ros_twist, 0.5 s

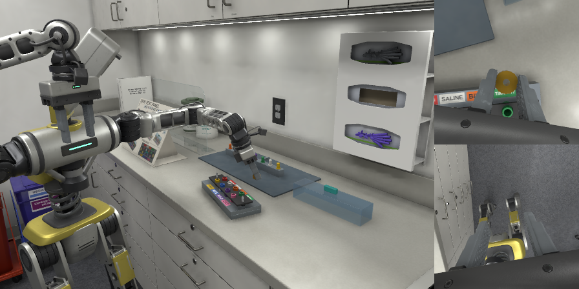R 369 -135 406, 0 0 -100, 0 -100 0, 47. L 443 467 116, 27 27 -92, 70 -71 -1, 27. Base. Camera 1080 -510 610, -61 73 -31, 77 63 -4

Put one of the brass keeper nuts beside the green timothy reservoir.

right_twist: {linear: {x: 0.000, y: 0.000, z: 0.000}, angular: {x: 0.00, y: 0.00, z: 0.00}}
right_gripper: {position: 0.047}
left_twist: {linear: {x: 0.002, y: -0.162, z: -0.017}, angular: {x: 0.00, y: 0.00, z: 0.52}}
left_gripper: {position: 0.000}
cmd_vel: {linear: {x: 0.000, y: 0.000}, angular: {z: 0.000}}
